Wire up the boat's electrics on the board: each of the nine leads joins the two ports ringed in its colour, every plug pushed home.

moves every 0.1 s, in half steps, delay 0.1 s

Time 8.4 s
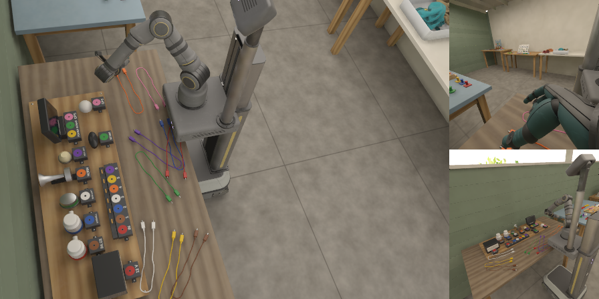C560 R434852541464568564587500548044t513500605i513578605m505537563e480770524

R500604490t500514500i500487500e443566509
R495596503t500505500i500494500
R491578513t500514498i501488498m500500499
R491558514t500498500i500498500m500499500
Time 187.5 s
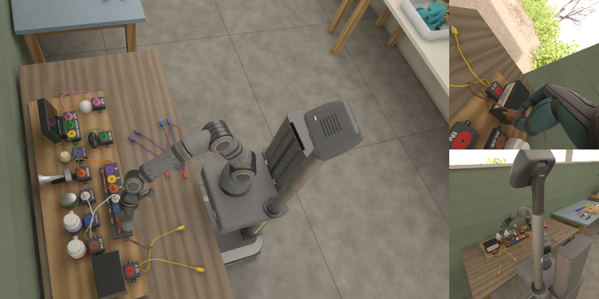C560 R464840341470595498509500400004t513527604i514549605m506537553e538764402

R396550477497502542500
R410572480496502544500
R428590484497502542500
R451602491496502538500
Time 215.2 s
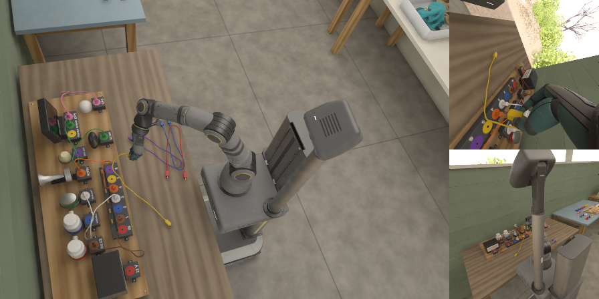C560 R462840414455589491519500402004t513528604i513550605m505538553e538764410

R452562477493482521500e461536547
R467554482494486517500e487530589
R470550487494488517500e499536616
R470562489494486519500e498562631
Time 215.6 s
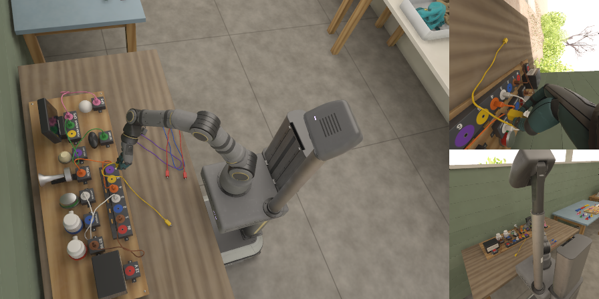C560 R451854409443580480532500405004t513528604i513550605m505538553e529774424

R470576489494484519500e494590630
R473570492495490515500e492588601
R481550494496496509500e493566560
R491528494
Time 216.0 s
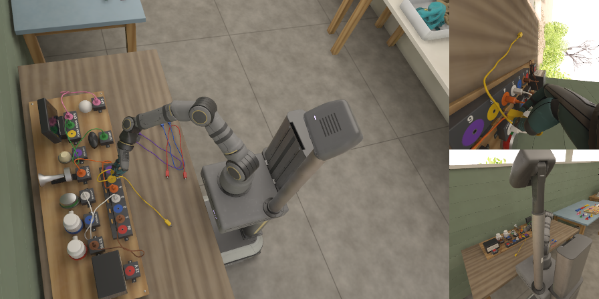C560 R445867407437573473540500408004t513528604i513550605m505538553e527788443

hold
hold
hold
hold
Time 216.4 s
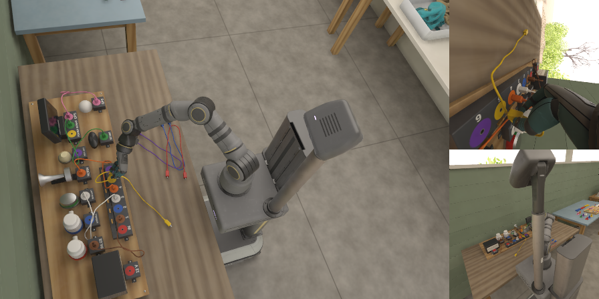C560 R445869407437573473540500408004t513528604i513550605m505538553e527790444

hold
hold
R500500498
hold
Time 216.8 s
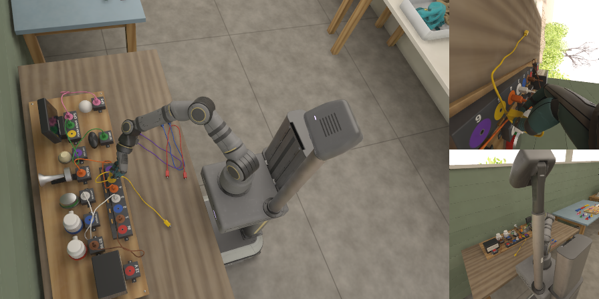C560 R445869407437573473540500408004t513528604i513550605m505538553e527790444

hold
hold
hold
hold
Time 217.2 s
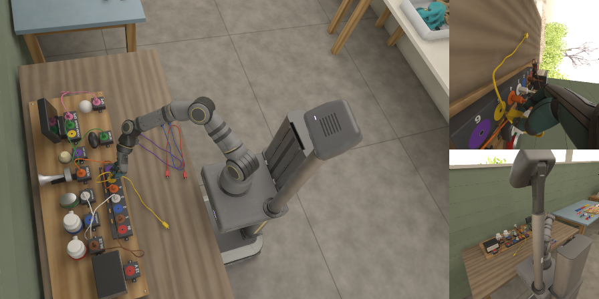C560 R445869406437573473540500408004t513528604i513550605m505538553e527790443

R500500500
R502504500
R502508500e502508509
R500512500e501514513
R500512500e501516513
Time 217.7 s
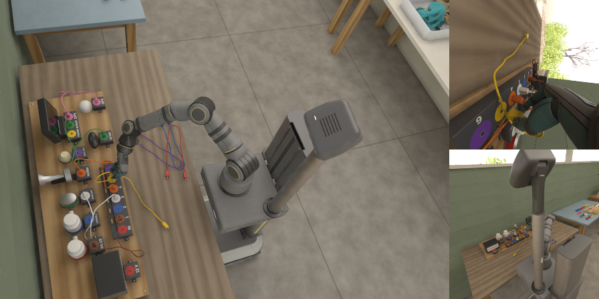C560 R445870407437573473540500408004t513528604i513550605m505538553e527790444

R500512500e500514510
R500512498e500514510
R498508500505500489500e493508496
R496506499509500475500e478502477
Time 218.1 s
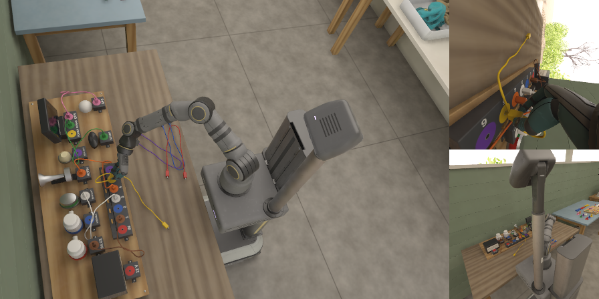C560 R445872406437573473540500408003t513528604i513550605m505538553e527793446

R495504497516500465500
R495502497517500461500
R494502499519500459500
R494502499519500459500
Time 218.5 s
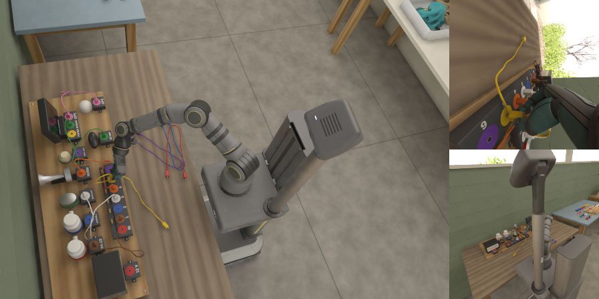C560 R445872406451585478540500408003t511528604i513550605m505538553e523793440

R494504499519500459500
R494504499517500461500
R496504499512500472500
R498504500507500485500
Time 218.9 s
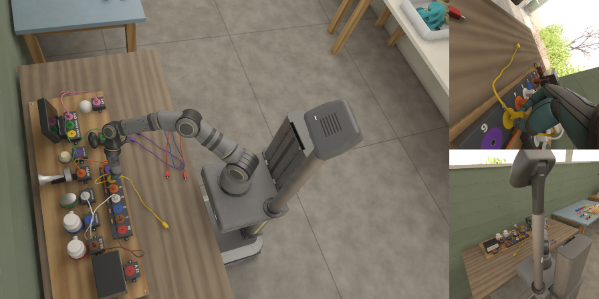C560 R445873407474596488540500408003t511528604i513550605m505538553e516797431

hold
hold
hold
hold
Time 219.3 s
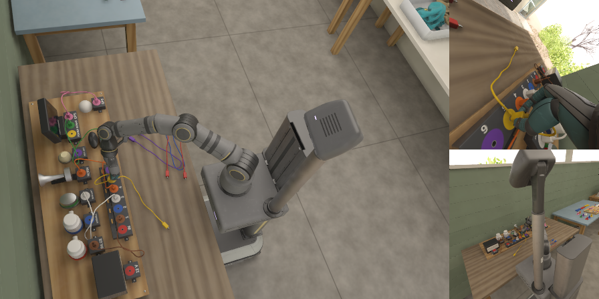C560 R445873406480598491540500408003t511528604i513550605m505538552e514800429

hold
hold
hold
hold
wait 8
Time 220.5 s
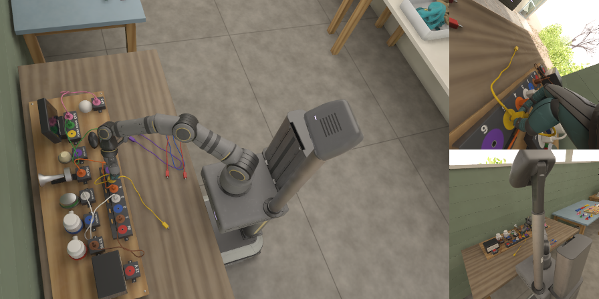C560 R445873406480598491540500408003t511528604i513550605m505538552e514800429

hold
R502508502497500497500
R501514504493500496500t505524490i505477489
R501518506489500494500t505528487i506472485
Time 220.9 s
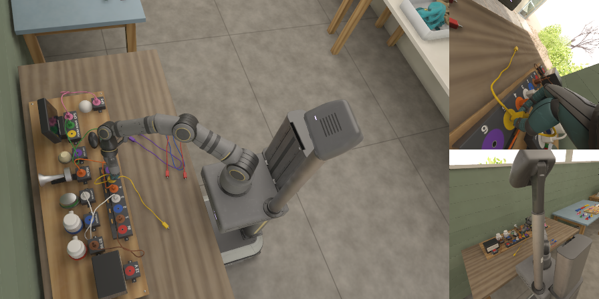C560 R445873406481598490540499408003t511528604i513550605m505538552e514800429

R500520508489500494500t506529486
R503520505497500497500
R504522501502500498500
R500522502498500498500
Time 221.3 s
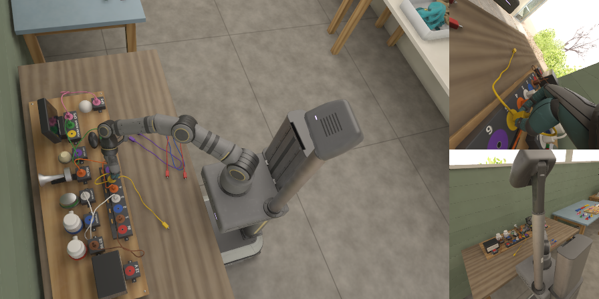C560 R446874407482597485540494409002t508529603i513550605m505538552e513803430

R495522503493500494500
R494522499497500495500
R497522495506500499500
R501522496510500502500
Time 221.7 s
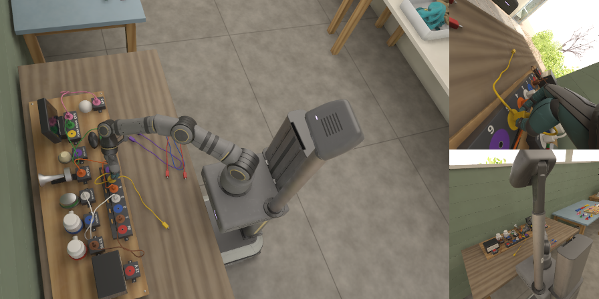C560 R445875407483597484540492409002t508530603i513550605m505538552e512806430

R504520499510500502500
R502512498
R500506498502500498500t509528487i506471485
R498506498
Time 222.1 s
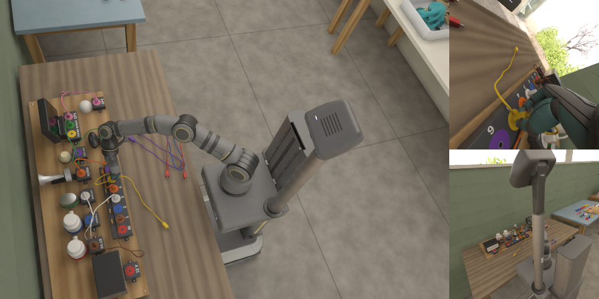C560 R445875407482598488540496408002t507530603i513549605m505538552e513803430

R498506500
hold
hold
R500502500t509529486i506471484
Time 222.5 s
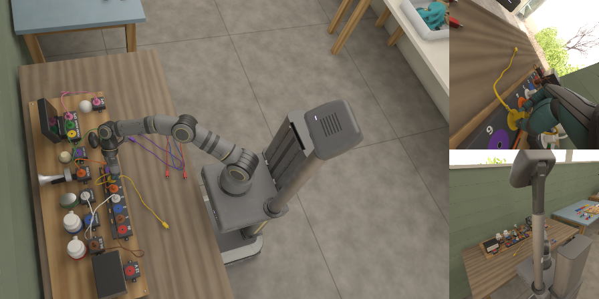C560 R445875407482598487540495408002t507529603i513549605m505538552e513803430

R500498500
hold
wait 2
Rt508526488i505474486m500500501
Rt507513495i502487494m500500503
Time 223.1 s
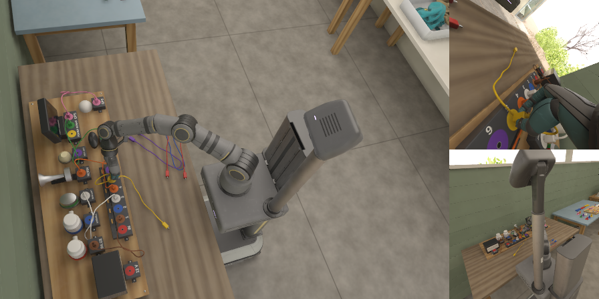C560 R445875407483598487540495408002t507529603i513549605m505538553e513802430

R500500498t506497500i500503499m500499507
Rt505491501i499509500m500499508
Rt506491501i500510500m500499508
Rt504492501i499509501m500500506
